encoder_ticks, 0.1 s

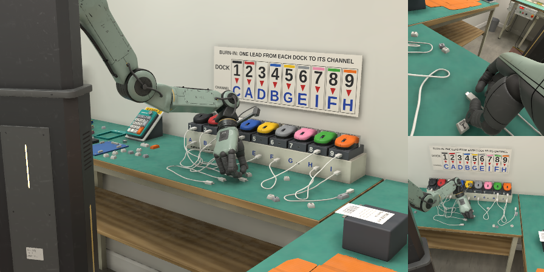R joints 46 24 57 -35 -101 153, 312 -456 13, -5 -36 -93, -98 22 -4, 6, tips 22 39 128, 24 75 129, 8 53 88, -14 48 78. Torso joints 735. Base. Camera -1298 -672 552, 95 20 -24, 21 -98 0
2573,2319,2701,1653,894,3790,6,22,39,128,24,75,129,8,53,88,-14,48,78,735,0,0,2048

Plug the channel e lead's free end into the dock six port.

2581,2346,2645,1668,898,3836,2,23,39,127,24,74,129,8,53,87,-14,48,78,735,0,0,2048
